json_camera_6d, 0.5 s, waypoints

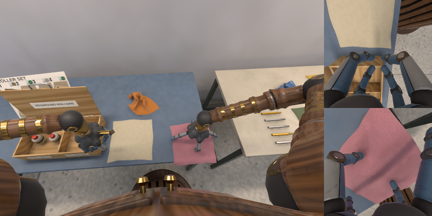R 213 201 935, 0 52 85, 6 85 -52, 120, tips 0 -68 179, 146 0 157, 1 71 179, -146 0 157. L -341 195 775, 1 52 86, 75 56 -34, 33, tips 0 27 179, 27 0 179, 0 -26 178, -27 0 179. Base. Camera 923, 0 -52 -86
{"right": {"position": [0.213, 0.201, 0.935], "rotation": [0.998, -0.050, 0.027, 0.057, 0.850, -0.523], "gripper": 0.120, "thumb": [0.000, -0.068, 0.179], "index": [0.146, 0.000, 0.157], "middle": [0.001, 0.071, 0.179], "ring": [-0.146, 0.000, 0.157]}, "left": {"position": [-0.341, 0.195, 0.775], "rotation": [0.658, -0.647, 0.386, 0.753, 0.560, -0.345], "gripper": 0.033, "thumb": [0.000, 0.027, 0.179], "index": [0.027, 0.000, 0.179], "middle": [0.000, -0.026, 0.178], "ring": [-0.027, 0.000, 0.179]}, "base": [0.000, 0.000, 0.000]}

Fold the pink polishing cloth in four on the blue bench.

{"right": {"position": [0.214, 0.194, 0.941], "rotation": [0.998, -0.051, 0.027, 0.057, 0.857, -0.512], "gripper": 0.132, "thumb": [0.000, -0.074, 0.179], "index": [0.146, 0.000, 0.157], "middle": [0.001, 0.076, 0.179], "ring": [-0.146, 0.000, 0.157]}, "left": {"position": [-0.341, 0.195, 0.775], "rotation": [0.658, -0.646, 0.387, 0.753, 0.560, -0.344], "gripper": 0.033, "thumb": [0.000, 0.026, 0.179], "index": [0.027, 0.000, 0.179], "middle": [0.000, -0.027, 0.178], "ring": [-0.027, 0.000, 0.179]}, "base": [0.000, 0.000, 0.000]}
